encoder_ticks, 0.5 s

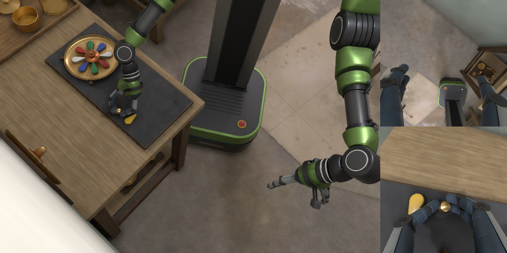R joints 33 -1 59 54 -51 22, 475 -394 36, 53 -31 -79, -27 -94 19, 14, tips 0 -16 144, 12 12 145, -12 18 147. L joints 7 39 52 41 -91 81, 712 219 292, 9 0 -100, 0 -100 0, 126, tips 0 75 145, 12 -74 147, -12 -74 147. Torso joints 829. Base. Camera 1035 -88 1264, -42 -2 -91, -21 98 7
2429,2034,2717,2664,1468,2303,14,0,-16,144,12,12,145,-12,18,147,2131,2487,2640,2510,1012,2973,126,0,75,145,12,-74,147,-12,-74,147,829,0,0,2048

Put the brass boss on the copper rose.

2530,1964,2851,2618,1399,2331,1,0,-13,143,12,13,146,-12,12,145,2131,2487,2641,2510,1012,2973,126,0,75,145,12,-74,147,-12,-74,147,829,0,0,2048
